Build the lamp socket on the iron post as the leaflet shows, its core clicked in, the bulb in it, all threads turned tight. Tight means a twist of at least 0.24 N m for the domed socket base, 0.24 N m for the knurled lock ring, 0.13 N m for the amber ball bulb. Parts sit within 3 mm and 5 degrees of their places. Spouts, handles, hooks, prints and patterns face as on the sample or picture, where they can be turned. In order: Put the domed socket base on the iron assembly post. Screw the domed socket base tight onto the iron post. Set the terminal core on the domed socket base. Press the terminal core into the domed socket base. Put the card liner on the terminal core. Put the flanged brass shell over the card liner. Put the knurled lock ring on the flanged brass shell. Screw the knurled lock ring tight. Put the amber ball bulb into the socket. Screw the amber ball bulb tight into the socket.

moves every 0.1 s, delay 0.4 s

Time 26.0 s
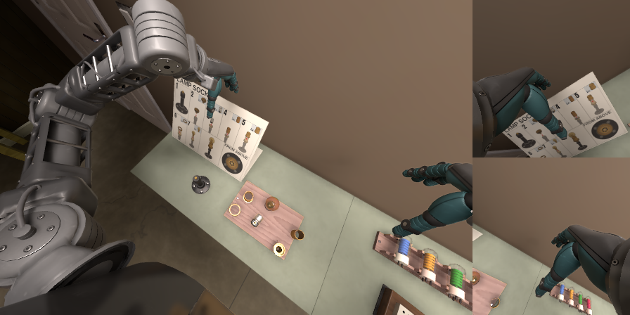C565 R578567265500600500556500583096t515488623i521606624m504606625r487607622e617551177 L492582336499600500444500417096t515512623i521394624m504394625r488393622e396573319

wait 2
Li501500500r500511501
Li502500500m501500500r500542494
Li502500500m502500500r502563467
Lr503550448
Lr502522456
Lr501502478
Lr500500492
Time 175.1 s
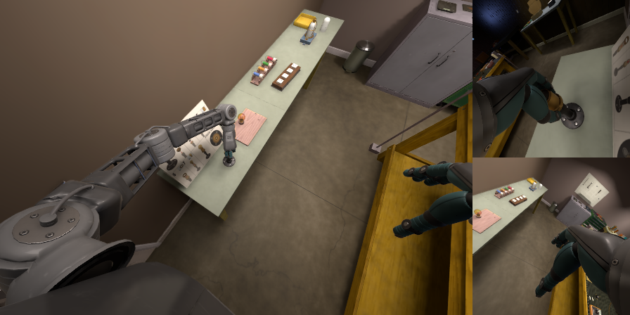C565 R577567265500600500556500583096t515488623i521606624m504606625r487607622e617550177 L490688351501600499486501599038t516480624i524426626m506427626r490457556e436610315

L499500500500485500500t501504500i500495500m500495500
L499500500500471500500t500506500i500494500m500494500r500502504e469504495
L500500500500457500500t499503500i500497500m501496499r500503506
L498500500500449500500r500502508
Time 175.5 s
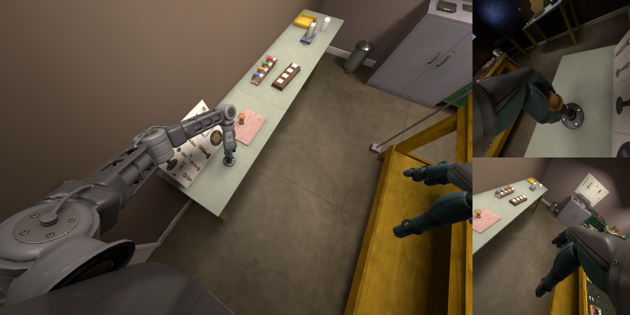C565 R578567265500600500556500583096t515488623i521606624m504606625r487607622e617550177 L490688351501600500479501598043t516482625i524424626m505425626r490457556e434611314

L499500499500448500500i500501500
L499500499500448500500r500500504e448499482
L499500500500448500500
L499500500500451499500m500501500
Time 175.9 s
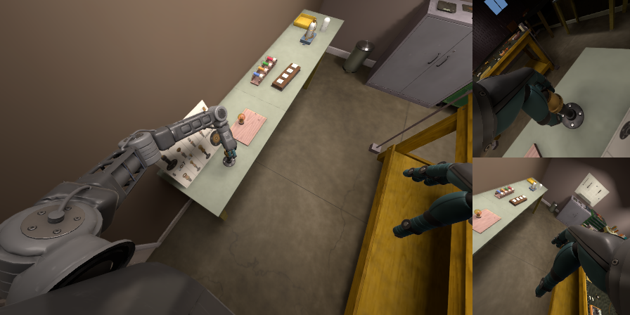C565 R577567265500600500556500583096t515488623i521606624m504606625r487607622e617550177 L490688351500600500439500579052t516486625i524419626m506420626r490460560e423612312

L500500498500456499500r500500501e472500482
L501500498500459499500e482514474
L501500498500459500500e491526466
L500501498500459500500
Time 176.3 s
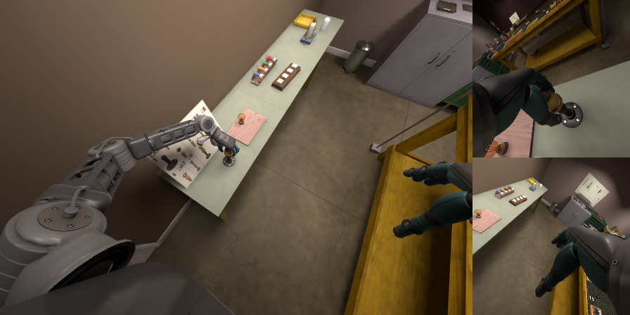C565 R577567265500600500556500583096t515488623i521606624m504606625r487607622e617550177 L489688350499600500400499508051t515486625i524420626m506420625r490460565e399612304

L500501499500457501500e507532464
L500500500500454501500
L501501499500451501500
L501500500501449501500
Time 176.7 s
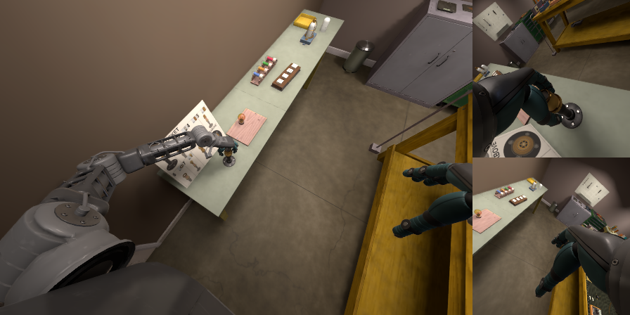C565 R578567265500600500556500583096t515488623i521606624m504606625r487607622e617550177 L490688349500600500409500458051t515486625i524420626m506420625r490460566e395617295

L501500500500447501500
L501501499500447501500
L502501499500448501500e559518485
L502501499500449502500e554508500
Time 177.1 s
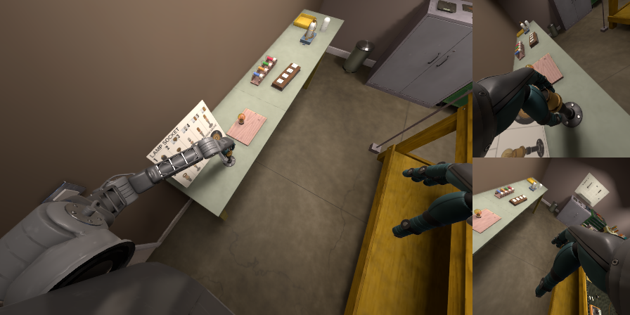C565 R577567265500600500556500583096t515488623i521606624m504606625r487607622e617550177 L490688349500600500454500411051t515486625i524420626m506420625r490460566e401631280

L502500499499463502500e537501509
L502499500500483501500
hold
hold
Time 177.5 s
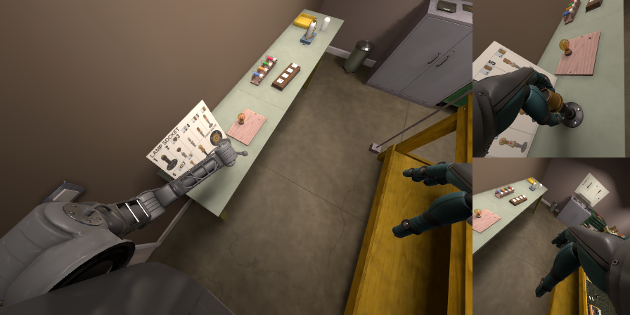C565 R578567265500600500556500583096t515488623i521606624m504606625r487607622e617550177 L490688350500600500536500407051t515486625i524420626m506420625r490460566e428643269

L501500499499500501500
hold
Lt500495500i500506500m500505500
L500500500500502500500
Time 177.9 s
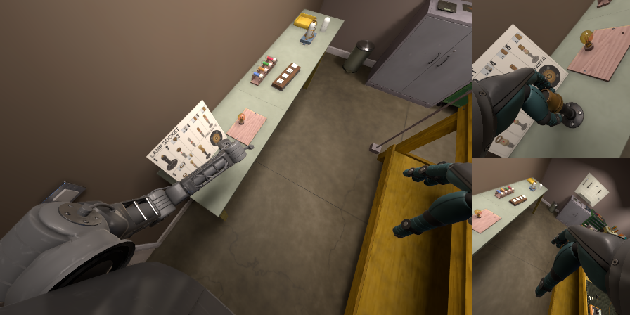C565 R577567265500600500556500583096t515488623i521606624m504606625r487607622e617550177 L491688350499600501550501414051t515486625i524420626m506420625r490460566e432642271

L500500500500505499500t500495500i500506500m500505500
L501501500500510499500t500496500i500500499m500499500
L501501499500518500500t500496500m500499500
L500500500500533500500t500499500i499504500m500502500
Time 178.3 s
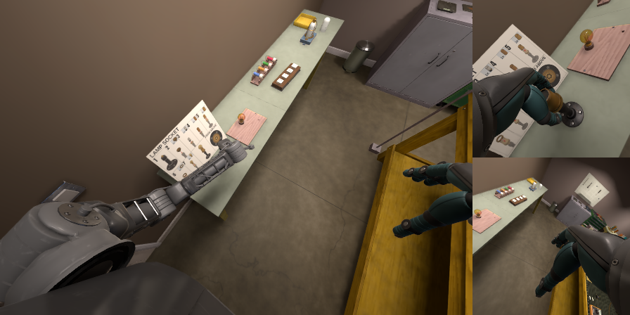C565 R577567265500600500556500583096t515488623i521606624m504606625r487607622e617550177 L491688350499600500550501413046t515484625i524423626m506423625r490460566e432642271

L499500500500545499500t501492498i499509499m500507498r500500498e448487511
L499500500500551499500t501483496i499512498m500510497r500500497
L500500499500552499500t501478494i499512497m500510497r500500497
L500499499500552499500t501479495i499512498r500500497e453466531
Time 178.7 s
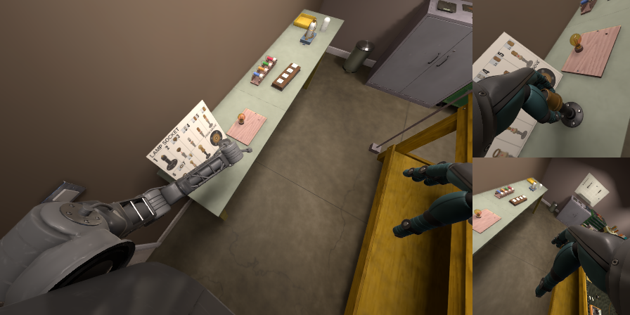C565 R578567265500600500556500583096t515488623i521606624m504606625r487607622e617550177 L491688350499600500524500403042t515480625i524423625m506423625r490460566e423641271

L500499499500551499500m500510498r500500497
L500499500500547499500m500511497r500500497
L500499500499543499500i498513498r500500497
L500500500499540499500
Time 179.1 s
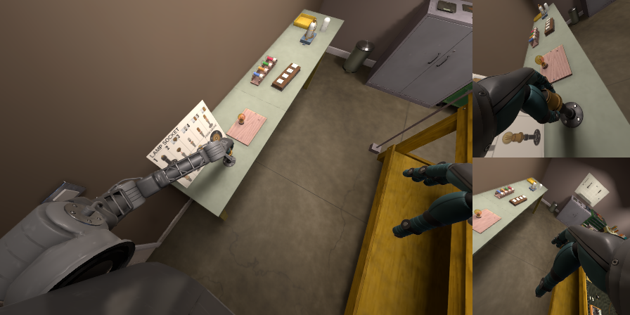C565 R578567265500600501556500583096t515488623i521606624m504606625r487607622e617550177 L491688349499600501460500408038t515478624i524425625m506425625r490460563e406635277

L500500501499539499500t504480495r500499497
L500500501499538499500
L500500500500539499500
L501499500500542499500t501479495r500499499
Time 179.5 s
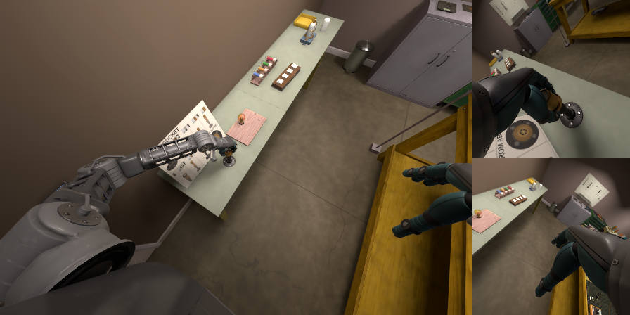C565 R577567265500600501556500583096t515488623i521606624m504606625r487607622e617551177 L490689349499600501412500452038t514478624i524426626m506425625r490460559e394619292

L501500500500546500500
L501500500500549500500
L501500499500551500500r500499499
L501500499500552500500
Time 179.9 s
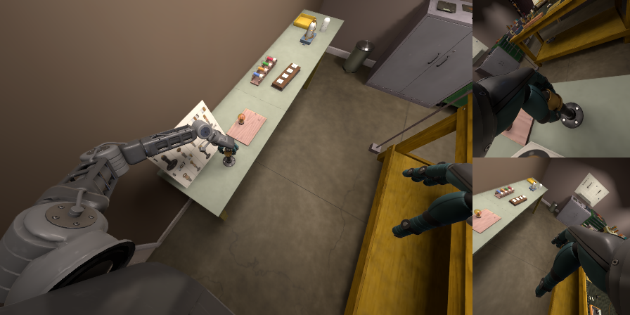C565 R578567265500600500556500583096t515488623i521606624m504606625r487607622e617550177 L490689350500600501400500506038t516479624i524426626m506426625r490459557e398613301

L501500499500553500500
L501500499500553500500e553486517
L501500499500541500500
L500500500500521500500t501479495i499511497m501508498
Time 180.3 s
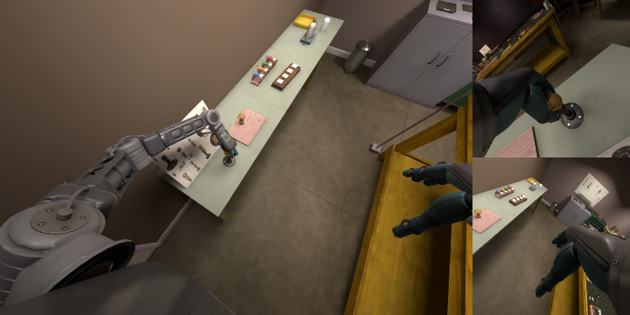C565 R577567265500600500556500583096t515488623i521606624m504606625r487607622e617550177 L490689351501600501428500569038t515479624i524426626m506426625r490458556e414615308

L500500499
hold
hold
L500500500500498501500t500489498i499505499m500504499
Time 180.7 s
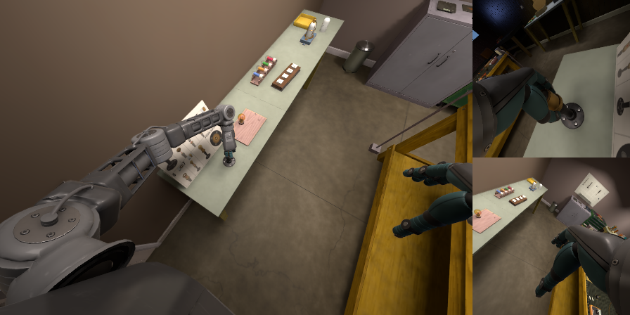C565 R578567265500600500556500583096t515488623i521606624m504606625r487607622e617550177 L490689351502600499485501599038t516480624i524427626m506427625r490457555e435610315

L500500499500495501500t500499500i500500501m499500500
L500500499500491500500t500502500i500498500m500498500
L499500500500485500500t501504500i500496500m500496500
L500501500500469500500t501506500i500494500m500494500r500501503
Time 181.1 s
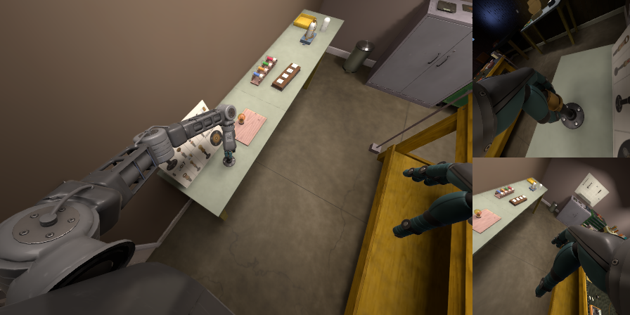C565 R577567265500600500556500583096t515488623i521606624m504606625r487607622e617550177 L490689351501600499486501599038t515480624i525427625m506426625r490457555e435610315

L499501500500453500500i499496500m500496500r500501505
L497500500500445500500t500502500r500501506e441506484
L498499500500444500500r500501506
L500499500500446500500r500501505
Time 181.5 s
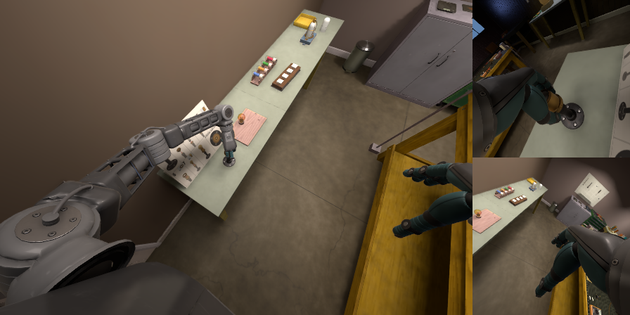C565 R578567265500600500556500583096t515488623i521606624m504606625r487607622e617550177 L490689351501600500461500592047t515484625i525422626m506422625r490458556e428612313

L500500499500450500500r500501504
L500500499500453499500
L500500499500457499500e474502482
L500500498500459499500e483516473
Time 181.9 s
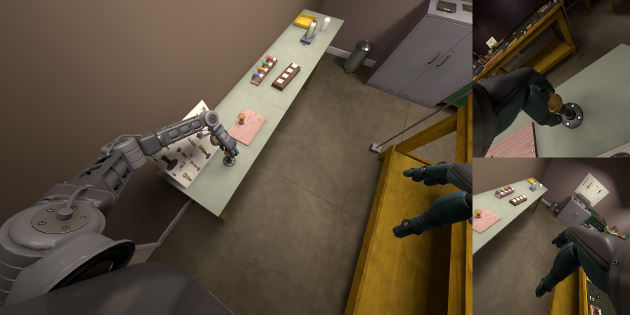C565 R577567265500600500556500583096t515488623i521606624m504606625r487607622e617550177 L489689350500600501407499538051t515487625i524420626m506420625r490459564e406613306

L501500497500459500500e492527466
L500500498500459500500
L500500500500458500500e508532465
L500501501500454501500
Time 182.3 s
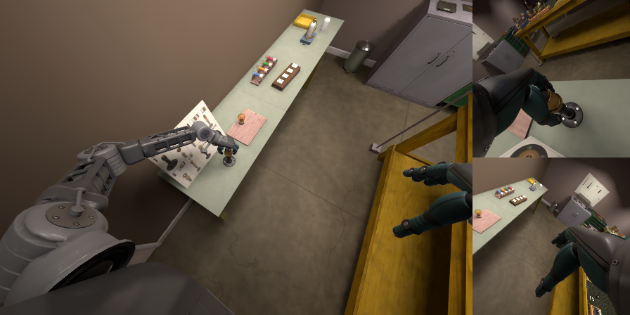C565 R577567265500600500556500583096t515488623i521606624m504606625r487607622e617550177 L490689350500600501402500483051t515487625i524420626m506420625r490460566e396612301

L501501499500448501500
L501501499500445501500
L501501500500443501500
L501501500500443502500
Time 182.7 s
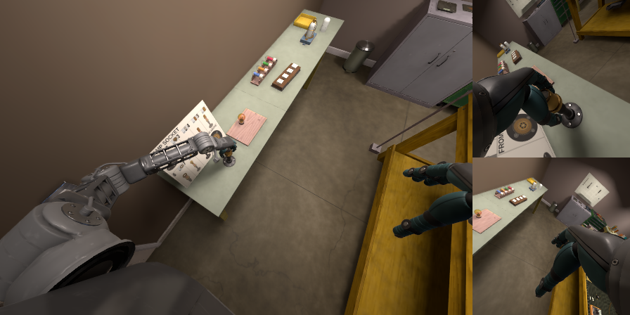C565 R577567265500600500556500583096t515488623i521606624m504606625r487607622e617550177 L490688349500600500428500430051t515487625i524420626m506420625r490460566e396624287

L502500499500445502500e560513491
L502500499500464501500
L502499499500485501500
L500500499
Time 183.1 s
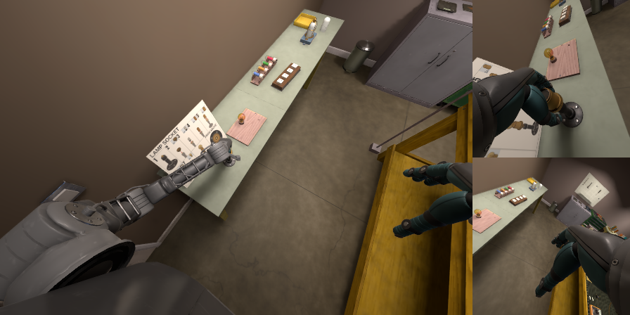C565 R577567265500600500556500583096t515488623i521606624m504606625r487607622e617550177 L490688350500600500509500400051t515487625i524420626m506420625r490460566e420642269

hold
hold
hold
L500501499
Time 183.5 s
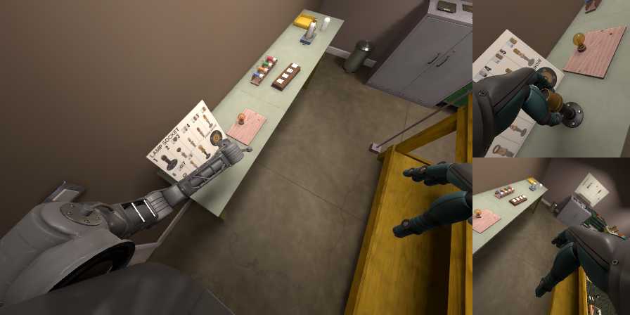C565 R577567265500600500556500583096t515488623i521606624m504606625r487607622e617550177 L491688350500600501541501409051t515487625i524420626m506420625r490460566e429643269

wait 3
L500500501500502500500t500495500i500505500m500505500
L500500501500505500500
L500500501500509500500t500495500i500506500m500505500
L500500500500514500500t500496500i500500499m500500499
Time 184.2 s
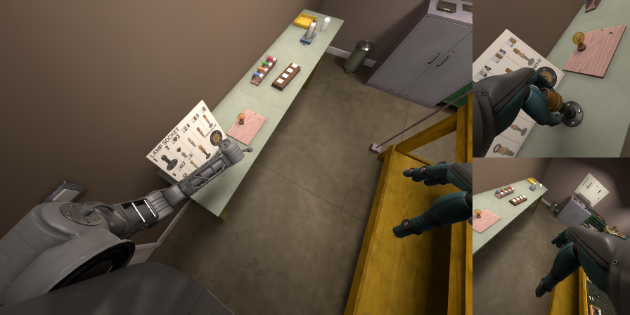C565 R578567265500600500556500583096t515488623i521606624m504606625r487607622e617550177 L491688350499600500541501409051t515487625i524420626m506420625r490460566e430643269

L501500499500528500500t500496500i500499500m500499500e467493507
L501500499500541499500t500496500
L499500500500548499500t500500499
L499500500500549499500t500488497i499508499m500507498r500500499
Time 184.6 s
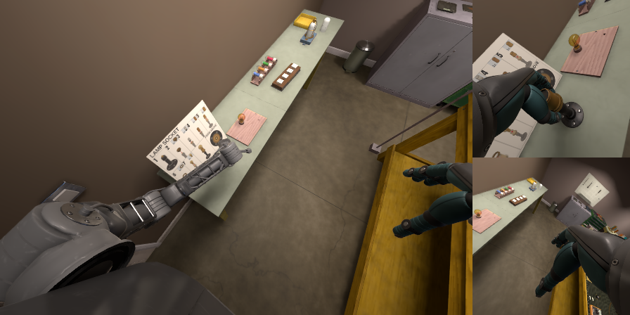C565 R577567265500600500556500583096t515488623i521606624m504606625r487607622e617550177 L491688350499600500532501405042t515482625i524424626m506425625r490460566e428643269

L500499500500549499500t501475493i499514497m500514496r500500497e455468532
L500499500500548499500t503466489i498518496m500518494
L500499501500546499500t503468489r500500497
L500499501499543499500t504467488i498518496m500519494r500500497
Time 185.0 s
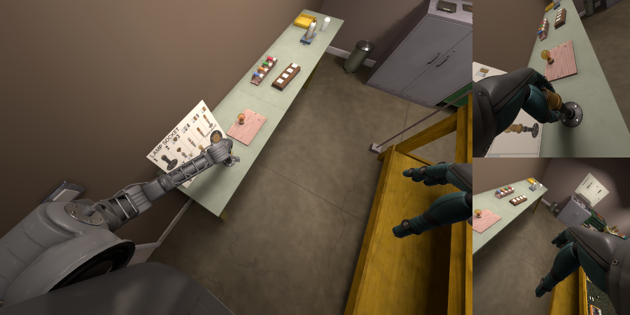C565 R578567265500600500556500583096t515488623i521606624m504606625r487607622e617550177 L491689349499600501474500403042t516479624i524422626m506423625r490460566e411638274

L500499501499540499500
L501499501500539499500t503467488m500518494r500500497
L501499500500538499500
L501499500499540499500t499467488r500499497
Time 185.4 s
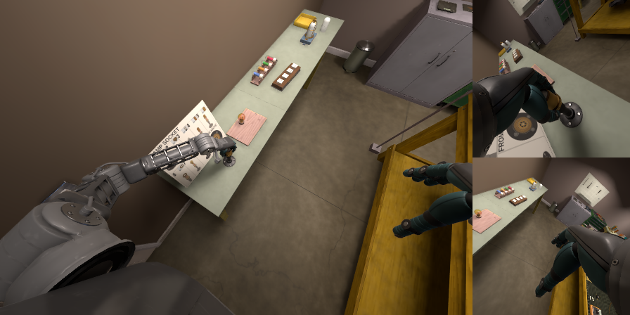C565 R577567265500600500556500583096t515488623i521606624m504606625r487607622e617550177 L490689349499600501419500441037t515477624i524425625m506424625r490460562e396624288

L502499499499542499500
L502499498500532499500
L501499497t492467488m501515495r500499499
L500499496499505499500t487467488m501513495
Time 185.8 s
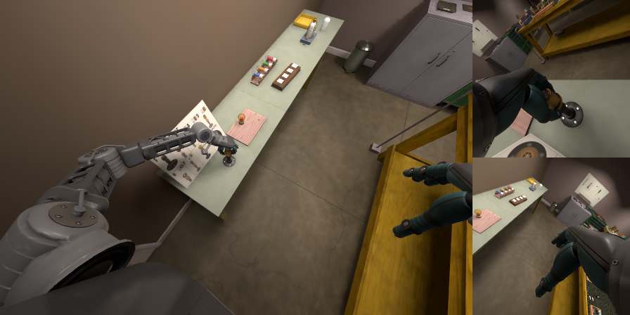C565 R577567265500600500556500583096t515488623i521606624m504606625r487607622e617550177 L489689350500600501400500499037t520477624i523424625m505426625r490459559e398614301

L500499496t485467488r500499499
hold
Lt484467488m502514495r499499499
L501499497500509500500
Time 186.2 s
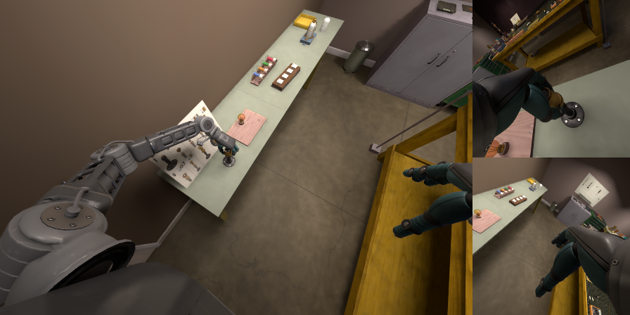C565 R577567265500600500556500583096t515488623i521606624m504606625r487607622e617550177 L490689351501600501403501526035t527477624i522424625m504428625r490458557e403615303

L501499498500517500500t483467487i501518496
L501499500500516500500
L501499500500509500500t483467487i500515497
hold
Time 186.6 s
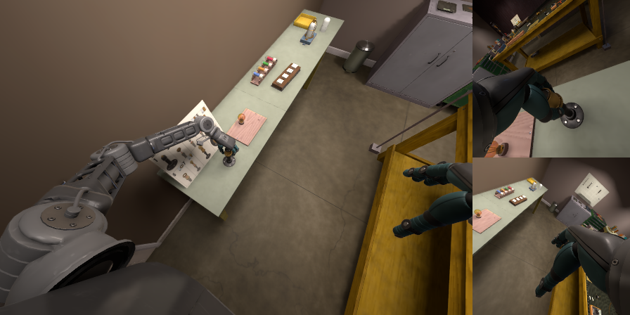C565 R577567265500600500556500583096t515488623i521606624m504606625r487607622e617550177 L490689350501600501404501526036t525477624i522425625m504427625r490457556e403615303

hold
L501499501501501500500t490477493i500509498m501511497
L501499501501499500500t497495499i500502499m501503499
L501500501500498500500t500502500i500498500m500498500
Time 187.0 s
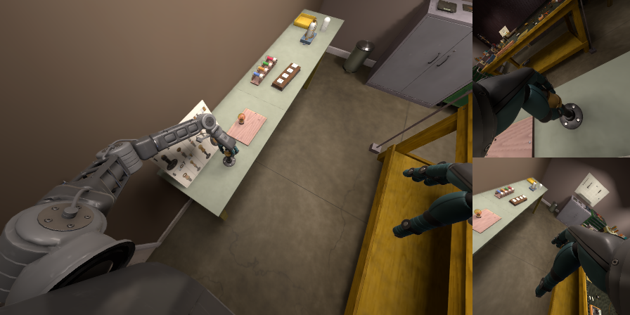C565 R577567265500600500556500583096t515488623i521606624m504606625r487607622e617550177 L490689350501600500409501540035t524477624i524427625m504427625r489457556e407615305

L500500500500497500500t499504500i500496500m500496500
L500499500500497500500t497508500i500494500m500493500r500500501
L500498501500497500500t492516500i500488500m501486500r500501505
L500489500500497500500t492513500i500491500m502491500
L499477501500497500500t493507500r501501505
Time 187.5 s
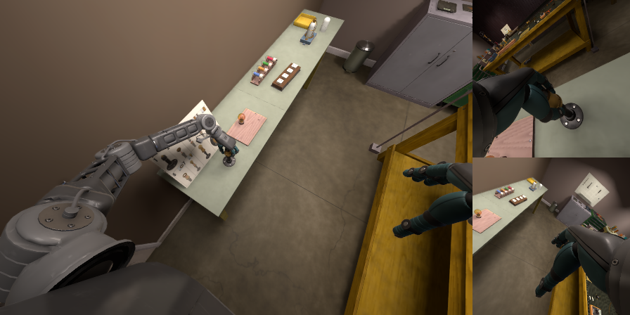C565 R577567265500600500556500583096t515488623i521606624m504606625r487607622e617550177 L490689350501600501407501538037t527478624i524426625m504426625r489457556e406615304

L499466512500491500500t496501500r501501505
L501463525500481501500m501500500
L501473537500471501500t498499500r500501503
L502487544500464500500r500501502e500493506
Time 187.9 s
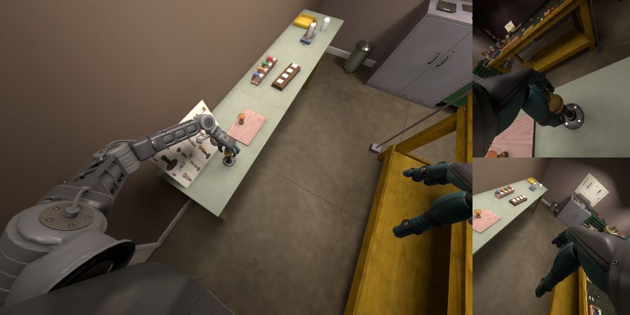C565 R578567265500600500556500583096t515488623i521606624m504606625r487607622e617550177 L490687350501600501406501533062t520492624i524415625m505414625r489458560e404615304

L501496548500460499500
L501499547500461500500
L501501538500469500500
L502501527500478500500
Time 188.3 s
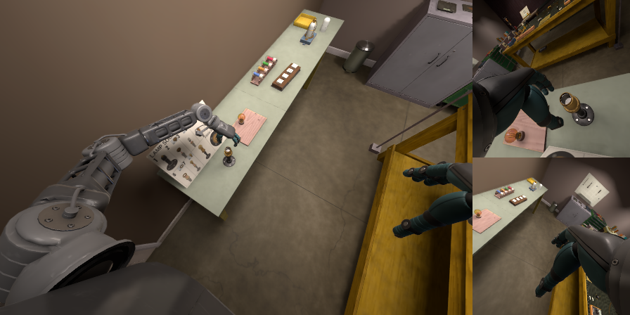C565 R577567265500600500556500583096t515488623i521606624m504606625r487607622e617550177 L490673362500600501400500502064t515493624i524414625m506414625r490459565e401609306

L501500514500488500500
L500500505501496500500
hold
hold
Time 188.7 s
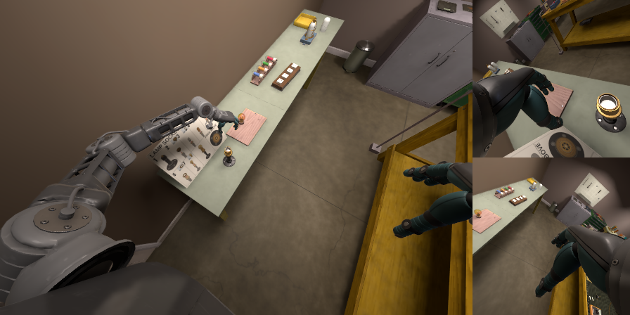C565 R578567265500600500556500583096t515488623i521606624m504606625r487607622e617550177 L490673378500600501410500457064t515493624i524414625m506414625r490460566e404609308

B501500500
B509501500
B524501500
B540501500
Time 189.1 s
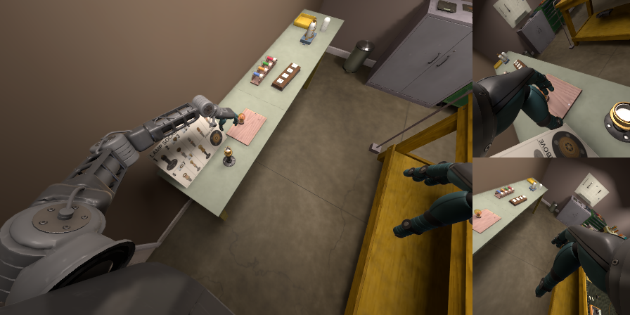C565 R577567265500600500556500583096t515488623i521606624m504606625r487607622e617550177 L490673382500600501415501448064t515493624i524414625m506414625r490460566e406610308

B551502500
B556503500
B554502500
B545501500
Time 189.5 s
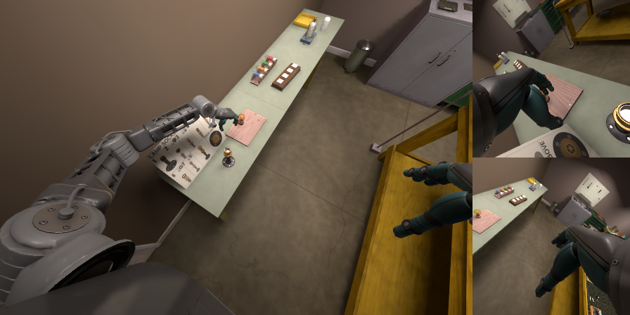C565 R577567265500600500556500583096t515488623i521606624m504606625r487607622e617550177 L490673381500600501415500448064t515493624i524414625m506414625r490460566e406610309

B531501500
B514501500
hold
hold
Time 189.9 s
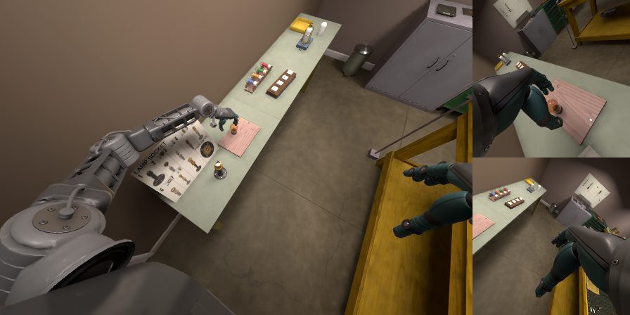C565 R578567265500600501556499583096t515488623i521606624m504606625r487607622e617550177 L490672382500600501415501448064t515493624i524414625m506414625r490460566e406610308

hold
hold
hold
hold
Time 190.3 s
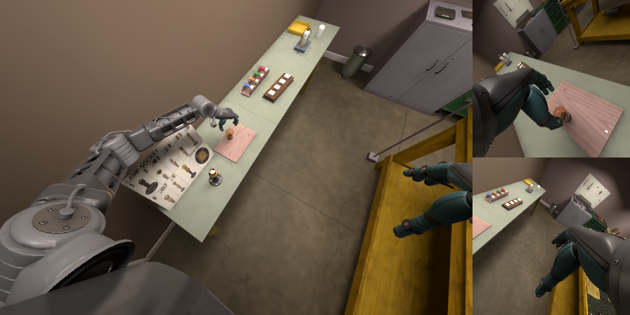C565 R577567265500600500556500583096t515488623i521606624m504606625r487607622e617550177 L490673381500600501414500448064t515492624i524414625m506414625r490460566e406610308

L500507507500495500500
L501515514500489500500
L502524521500482500500
L502529525500479500500
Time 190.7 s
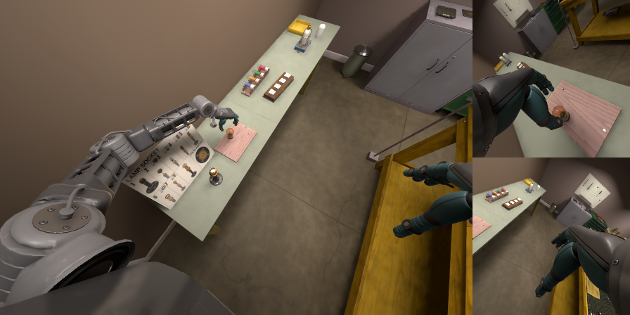C565 R577567265500600500556500583096t515488623i521606624m504606625r487607622e617550177 L490673381500600501414501448064t515492624i524414625m506414625r490460566e406610308

L501527519500484500500
L501521510500492500500
L500512504
hold
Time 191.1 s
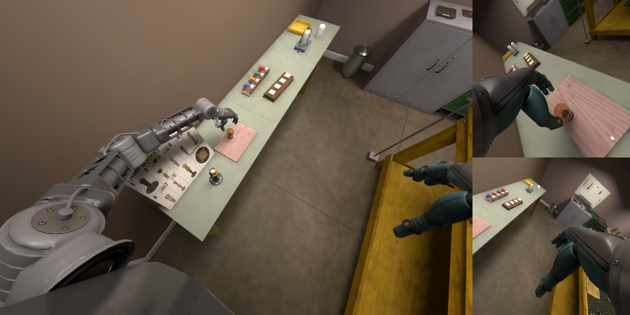C565 R577567265500600500556500583096t515488623i521606624m504606625r487607622e617550177 L491680388500600501426501433064t515492624i524414625m506414625r490460566e410613309

hold
L499500500
hold
hold
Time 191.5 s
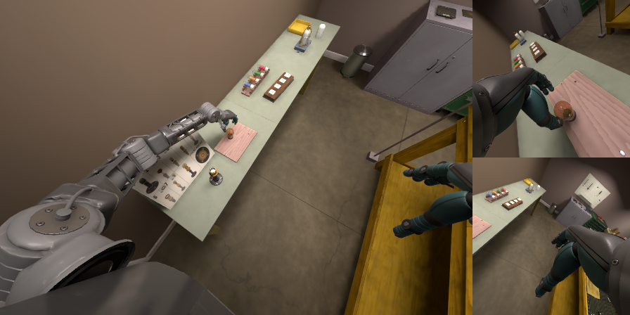C565 R577567265500600500556500583096t515488623i521606624m504606625r487607622e617550177 L491687392500600501433501426064t515492624i524414625m506414625r490460566e418616308

hold
L499500499
hold
hold
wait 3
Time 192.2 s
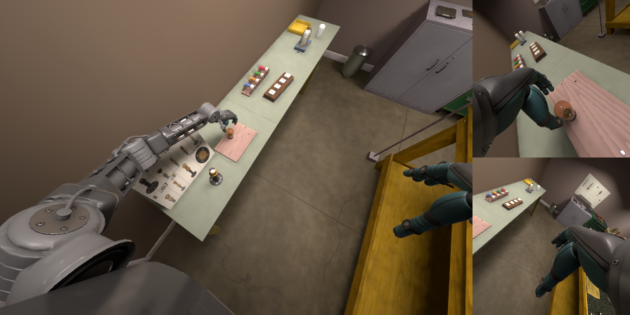C565 R578567265500600500556500583096t515488623i521606624m504606625r487607622e617550177 L491687392500600501433501426064t515492624i524414625m506414625r490460566e418616308

hold
L501507500
L501514499
L501519498
L500520499
L501517499
L501514500
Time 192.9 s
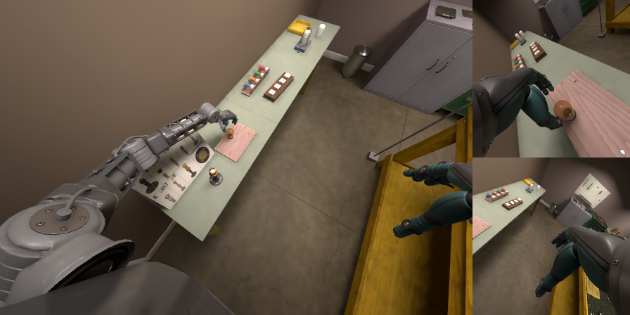C565 R577567265500600500556500583096t515488623i521606624m504606625r487607622e617550177 L491688392500600501433501426064t515492624i524414625m506414625r490460566e418616308

L500512500
L500510500
L500506500
hold
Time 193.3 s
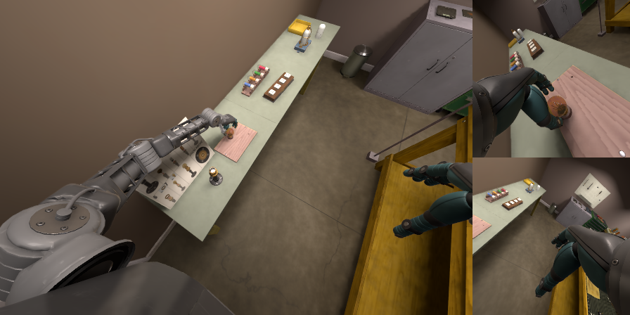C565 R578567265500600500556500583096t515488623i521606624m504606625r487607622e617550177 L491696392500600501433501426064t515492624i524414625m506414625r490460566e422618307

hold
hold
Lt500494500i499506500m500505500
hold
